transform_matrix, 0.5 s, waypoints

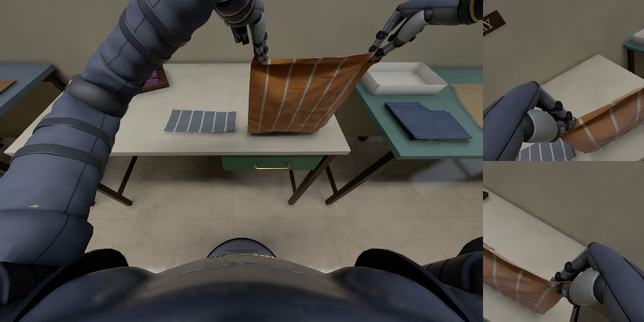R 545 -319 1213, 15 27 -95, 98 11 18, 0, tips 14 43 124, 26 47 125, 6 51 126, -10 43 56, -22 42 51. L 541 -45 1213, 16 -26 -95, -98 7 -18, 0, tips 16 -45 124, 26 -46 124, 7 -50 127, -10 -43 56, -22 -42 51. Base. Head 0 57. Camera 120 0 1403, 54 0 -84, 0 -100 0
right matrix: -0.156 0.977 0.147 0.545 0.955 0.112 0.274 -0.319 0.252 0.183 -0.950 1.213; gripper: 0.000; thumb: 0.014 0.043 0.124; index: 0.026 0.047 0.125; middle: 0.006 0.051 0.126; ring: -0.010 0.043 0.056; little: -0.022 0.042 0.051
left matrix: -0.112 -0.981 0.161 0.541 -0.963 0.067 -0.263 -0.045 0.247 -0.184 -0.951 1.213; gripper: 0.000; thumb: 0.016 -0.045 0.124; index: 0.026 -0.046 0.124; middle: 0.007 -0.050 0.127; ring: -0.010 -0.043 0.056; little: -0.022 -0.042 0.051
base: 0.000 0.000 0.000
head: 0.000 1.001

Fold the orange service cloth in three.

right matrix: -0.159 0.987 0.027 0.509 0.952 0.146 0.269 -0.320 0.262 0.069 -0.963 1.243; thumb: 0.018 0.072 0.110; index: 0.019 0.035 0.119; middle: 0.005 0.036 0.117; ring: -0.011 0.043 0.056; little: -0.021 0.041 0.052
left matrix: -0.115 -0.992 0.043 0.505 -0.959 0.099 -0.265 -0.047 0.259 -0.071 -0.963 1.244; thumb: 0.019 -0.072 0.111; index: 0.019 -0.036 0.119; middle: 0.004 -0.033 0.117; little: -0.021 -0.041 0.052
